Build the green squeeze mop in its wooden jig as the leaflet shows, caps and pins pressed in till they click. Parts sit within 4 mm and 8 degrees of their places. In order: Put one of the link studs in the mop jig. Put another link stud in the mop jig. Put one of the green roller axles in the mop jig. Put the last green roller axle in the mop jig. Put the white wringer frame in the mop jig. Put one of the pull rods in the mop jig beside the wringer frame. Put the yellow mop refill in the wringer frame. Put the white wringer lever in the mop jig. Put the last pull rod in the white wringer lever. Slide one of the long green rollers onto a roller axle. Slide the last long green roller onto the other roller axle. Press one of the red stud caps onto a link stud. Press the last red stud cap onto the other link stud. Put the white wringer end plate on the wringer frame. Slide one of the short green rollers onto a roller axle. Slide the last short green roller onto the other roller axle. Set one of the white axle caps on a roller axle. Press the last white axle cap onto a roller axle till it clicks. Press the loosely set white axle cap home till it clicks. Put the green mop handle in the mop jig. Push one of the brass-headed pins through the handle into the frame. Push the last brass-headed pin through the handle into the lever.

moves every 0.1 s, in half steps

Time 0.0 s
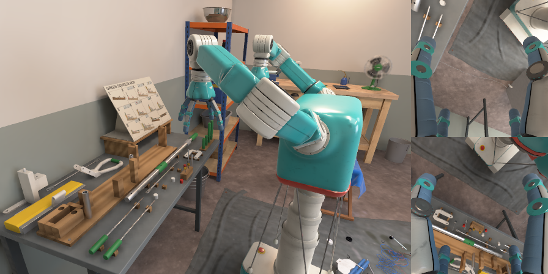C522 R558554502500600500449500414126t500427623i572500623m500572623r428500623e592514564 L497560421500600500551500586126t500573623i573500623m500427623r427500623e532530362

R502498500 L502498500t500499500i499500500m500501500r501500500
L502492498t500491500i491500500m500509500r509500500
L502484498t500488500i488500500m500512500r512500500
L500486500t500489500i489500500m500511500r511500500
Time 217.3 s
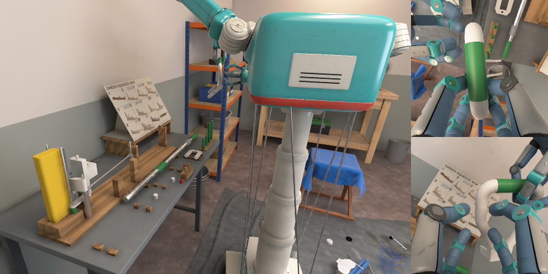C522 R527537555402499522521527594037t500475624i525500623m500525623r474500623e650525543 L518528569502600499422501438000t500506620i505500619m500495620r494500619e472451515

R471488503492498499500
R477494502
R488498498
R496496497
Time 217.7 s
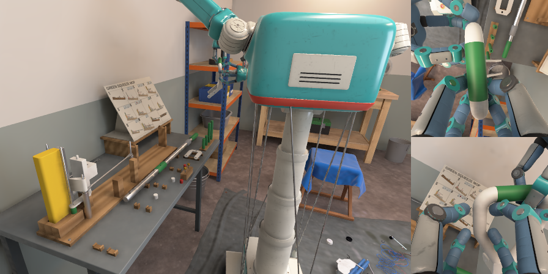C522 R522536555402500521520530593037t500475624i525500623m500525623r474500623e645524543 L518528569502600499422501438000t500506620i505500619m500495620r494500619e472451515

hold
hold
R497496495t500505499i496500500m500496500r504500500
Rt500506499
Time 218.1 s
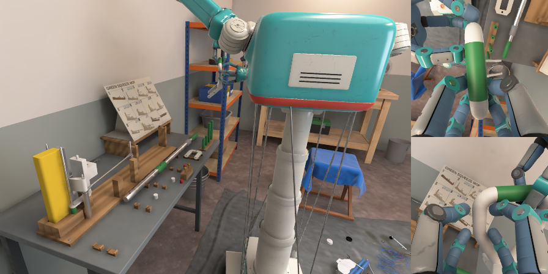C522 R522536556402500521520530593036t500475623i525500623m500525623r475500623e645524543 L518528569502600499422501438000t500506620i505500619m500495620r494500619e472451515

R497496495t500506500i495500500m500495500r505500500
Rt500505500i495500500m500495500r505500500
Rt500499500i495500500m500495500r505500500
Ri500500499m500500499r505500500
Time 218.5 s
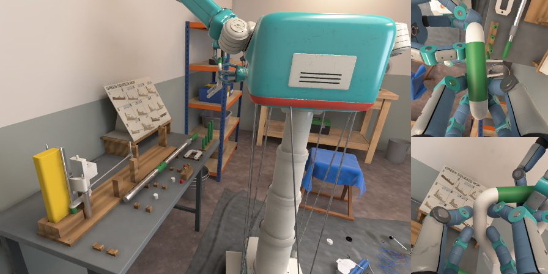C522 R521536555402500521520530593027t500480624i521500624m500521624r480500623e645524543 L518528569502600499422501438000t500506620i505500619m500495620r494500619e472451515

Rt500506498i493500497m500493497r506500498
Rt500515493i481500490m500481490r518500490
Rt500522489i471500483m500471483r528500482
Rt500522487i469500480m500469480r529500480
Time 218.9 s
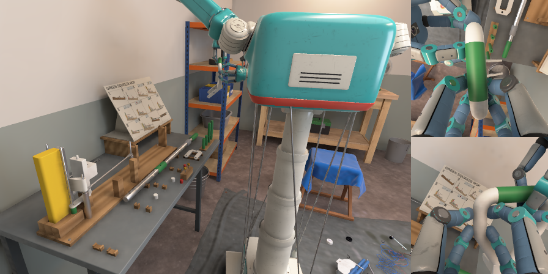C522 R521536555402500521520530593023t500483622i519500622m500519622r483500622e644524543 L518528569502600499422501438000t500506620i505500619m500495620r494500619e472451515

Rt500520488r528500482 Lt500483487i476500481
Lt500492493i486500489m500517487r514500489
Lt500509500i506500500m500495499r494500500
Lt500521503i521500504m500479503r479500504
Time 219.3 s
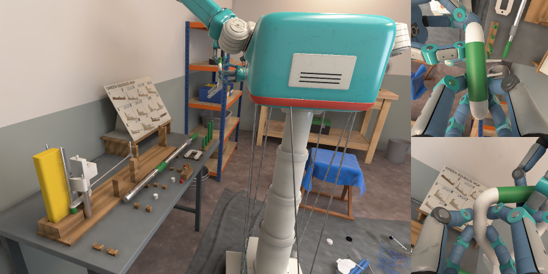C522 R521536555402500521520530593021t500484622i519500622m500518622r483500622e644524543 L518528569502600499422501438001t500508620i506500619m500494620r493500619e472451515

Lt500522503i524500504m500476503r478500504
Lm500476503
Lt500506501i510500501m500487501
L499498496i503500500m500496500
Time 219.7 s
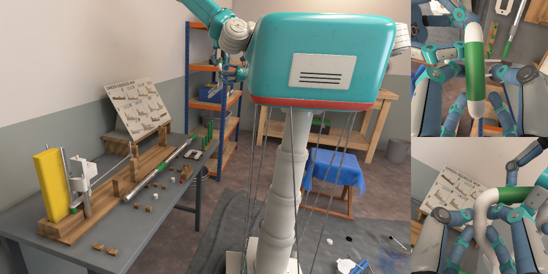C522 R521536555402501521520530593021t500484622i519500622m500518622r483500622e645524543 L518528569502600499422501438046t500529623i528500623m500470623r473500623e472451515

Lm500501500
hold
Lm500502500
hold
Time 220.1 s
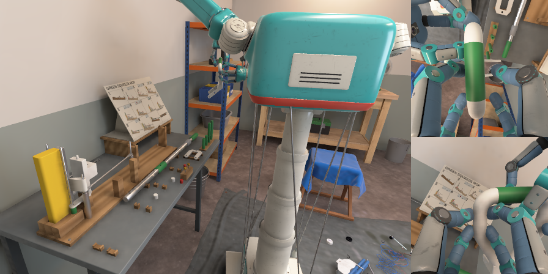C522 R521536555402500521520530593021t500484622i519500622m500518622r483500622e645524543 L518528569502600499422501438045t500529623i529500623m500470623r472500623e472451515

hold
Rt500520488i470501481r527501483
hold
hold
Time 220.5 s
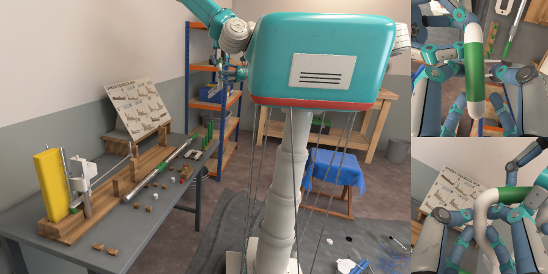C522 R521536555402500521520530593021t500484622i519500622m500518622r483500622e645524543 L518528569502600499422501438044t500529623i529500623m500471623r471500623e472451515

L499494496
L499480496
L499464496
L498452498
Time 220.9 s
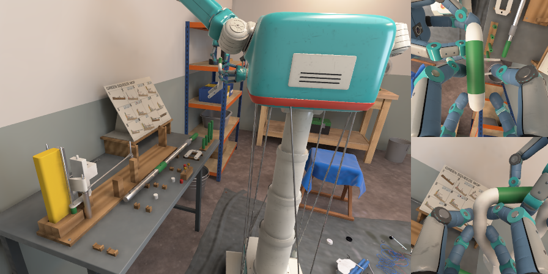C522 R521536555402500521520530593021t500484622i519500622m500518622r483500622e645524543 L518525569502600499422501438044t500529623i529500623m500471623r471500623e471451514

Ri471501481r526501484 L498446498
L499450496
R500496498502500500500 L497458495
R500496498508500499500i470501481r526501484 L496468491
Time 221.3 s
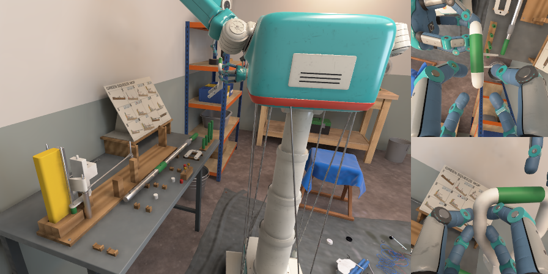C522 R521536556402500521520530593021t500484622i519500622m500518622r483500622e645524542 L518515569502600499422501438044t500529623i529500623m500471623r471500623e471449511

R499496496517498497500i470501481r526501484 L495478485
R499498496523498494500i470501481r526501484 L495484483500500498500
R501498496528498493500i471501481r526501484 L495484483
R500498498532498494500i471501481r526501484 L495484485498500498500
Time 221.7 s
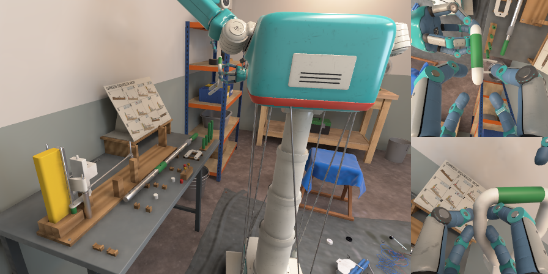C522 R521537555402501520520514597021t500484622i519500622m500518622r483500622e644522543 L517511566503600499422502438044t500529623i529500623m500471623r471500623e469450509

R500496498534496494500i471501481r526501484 L495486485
R499498496534496492500i470501481r526502484 L495486483500500498500
R499498496534498492500i470501480r526502484 L495488483
R499496494534498494500i470502481r526502484 L493490482500500498500
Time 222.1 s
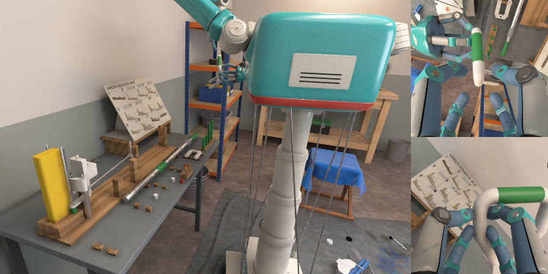C522 R521537556402501518517488598021t500484622i519500622m500518622r483500622e644519544 L516509564505600499422503438044t500529623i529500623m500471623r471500623e467451506

R501496494534496494500i470502481r526502484 L493490484498500498500
R501498496534496494500i470502481r526502485 L495490485498500498500
R501498496534496494500i470502481r526502485 L497492485500500498500
R501496494534496494500i470502480r526502484 L495496483500500498500
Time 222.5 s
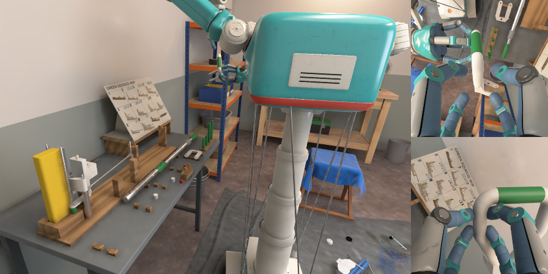C522 R521538556401501515514463592021t500484622i518500622m500518622r483500622e643516545 L515507561506600498422504438044t500529623i529500623m500471623r471500623e465453504

R501496496534496494500i470502481r526502484 L493498482
R499496496532498494500i470502481r526502484 L495498483500498498500
R499498496529498495500i470502481r526502484 L495498485
R499496494527496497500i470502481r526502484e498490502 L495500485498500498500
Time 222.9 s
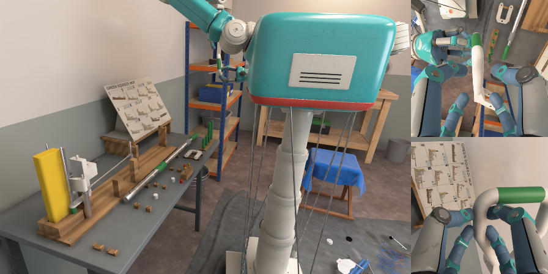C522 R521538556401502513510441580021t500484622i518500622m500518622r483500622e642513546 L514507558508600498422505437044t500529623i529500623m500471623r471500623e462455502

R501496494523498496500i470502481r526502484 L495500483499500496500
R501496494517498497500i470502481r526502484 L495502483
R499496494513498498500i470502480r526502484 L495502485
R501496494508500499500i470502480m499471480r526502484 L496500489
